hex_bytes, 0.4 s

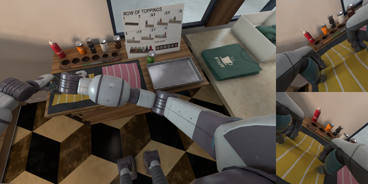R -334 636 358, 1 100 1, -21 0 98, 20, tips 21 35 155, 33 75 155, 9 76 155. L -513 636 336, 0 100 1, 21 1 -98, 20, tips 21 -34 154, 34 -75 155, 9 -75 155. Base. Camera 1421, 0 90 44, 100 0 0

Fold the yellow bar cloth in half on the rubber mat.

800800800800800800FFF8198C97BF7F379D7D77F37A87D67FF8057FF800800800FFF80E71B7C07F38547D98008517DD800800800
